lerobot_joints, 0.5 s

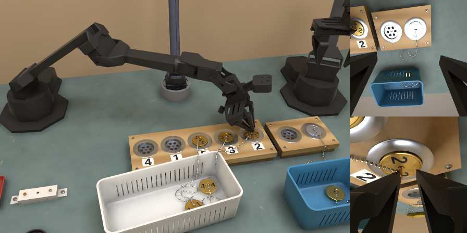R joints 74 55 40 -1 50 4, 253 199 58, 17 55 -82, -95 32 1, 16. L joints 26 -27 109 1 95 22, 257 368 260, 3 -4 -100, 7 100 -4, 66. Camera 912 -71 667, -76 6 -64, 8 100 0
{"right_j1.pos": 74.2, "right_j2.pos": 54.9, "right_j3.pos": 40.4, "right_j4.pos": -1.3, "right_j5.pos": 49.5, "right_j6.pos": 3.5, "right_grip.pos": 25, "left_j1.pos": 26.2, "left_j2.pos": -27.2, "left_j3.pos": 109.3, "left_j4.pos": 1.3, "left_j5.pos": 95.3, "left_j6.pos": 22.3, "left_grip.pos": 100}

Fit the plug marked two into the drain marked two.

{"right_j1.pos": 74.0, "right_j2.pos": 53.7, "right_j3.pos": 40.5, "right_j4.pos": -1.1, "right_j5.pos": 52.6, "right_j6.pos": 3.0, "right_grip.pos": 25, "left_j1.pos": 29.2, "left_j2.pos": -23.3, "left_j3.pos": 107.8, "left_j4.pos": 1.3, "left_j5.pos": 93.9, "left_j6.pos": 21.1, "left_grip.pos": 63}
